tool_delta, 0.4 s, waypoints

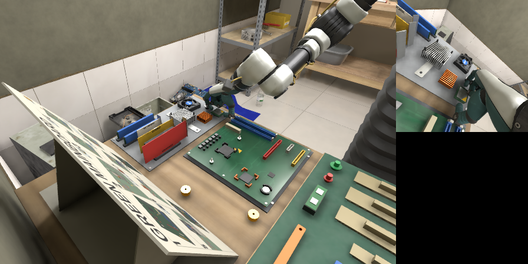R 73 447 655, 0 100 0, -74 0 68, 28, tips 16 17 107, 16 77 108, 6 44 75, -10 41 66, -21 39 60. Base. Camera 441, 1 62 78, 100 -1 0

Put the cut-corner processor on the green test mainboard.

R500500500500500500494t500504500i501495500m501500500r500499500l500500500 B500500500
